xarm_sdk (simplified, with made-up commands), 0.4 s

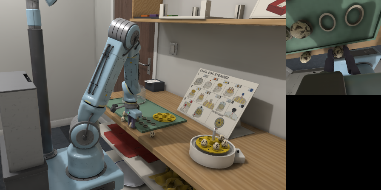R 341 127 23, -1 0 -100, 1 -100 0, 24. Base. Camera -207 -810 514, 53 80 -30, 84 -54 4
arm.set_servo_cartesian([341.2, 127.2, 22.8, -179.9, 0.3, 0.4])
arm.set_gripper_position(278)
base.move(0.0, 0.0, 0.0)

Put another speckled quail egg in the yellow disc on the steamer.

arm.set_servo_cartesian([341.4, 126.3, 31.8, -179.9, 0.4, 0.4])
arm.set_gripper_position(255)
